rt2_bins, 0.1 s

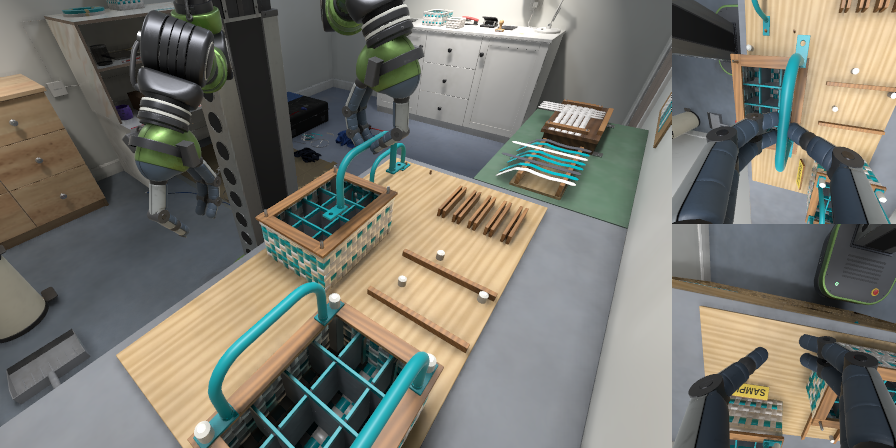R 322 -451 959, 0 0 -100, -28 96 0, 34, tips 0 -26 146, 12 25 147, -12 25 147. L 493 -214 1045, -20 1 -98, 98 -3 -20, 5, tips 0 11 144, 12 -12 146, -12 -12 146. Base. Camera 758 -616 1273, -50 59 -64, 77 63 -3

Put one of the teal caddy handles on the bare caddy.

0 128 128 128 128 128 128 186 128 128 128 128 128 128 128 128 128 129 125 124 128 128 129 255 128 128 128 128 128 128 128 128 128 128 128 128
